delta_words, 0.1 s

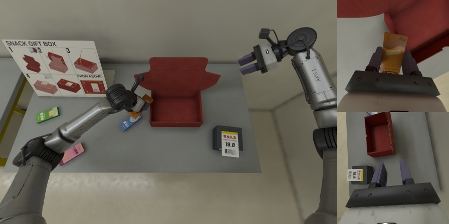R 300 472 380, -74 67 0, 0 0 100, 34. L -126 622 287, 29 91 29, 78 -5 -63, 49. Head 0 69. Camera 752, 0 93 36, 100 0 0

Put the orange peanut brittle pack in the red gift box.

R right 0 L right 32 up 5 away 1 tipaway 1 cw 9 close 7 E499500
